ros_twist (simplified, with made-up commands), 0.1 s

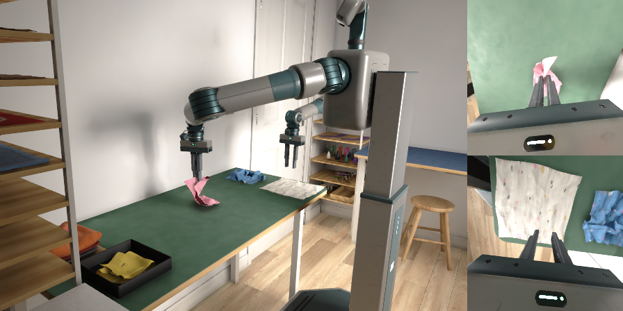R 426 -223 888, 0 1 -100, 100 2 0, 34. L 561 363 927, -3 -2 -100, 95 30 -3, 8. Base. Camera -464 1469 1396, 58 -78 -24, -80 -61 2

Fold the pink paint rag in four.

right_twist: {linear: {x: 0.000, y: 0.000, z: 0.000}, angular: {x: 0.00, y: 0.00, z: 0.00}}
right_gripper: {position: 0.034}
left_twist: {linear: {x: 0.044, y: 0.034, z: 0.045}, angular: {x: -0.06, y: 0.05, z: 0.57}}
left_gripper: {position: 0.006}
cmd_vel: {linear: {x: 0.000, y: 0.000}, angular: {z: 0.00}}
